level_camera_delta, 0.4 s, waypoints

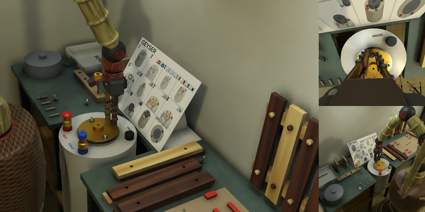R -110 912 1333, 0 100 0, 43 0 -90, 20. Base. Camera 986, 4 54 84, 100 -7 0

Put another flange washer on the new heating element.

R500507501500500500496 B500500500
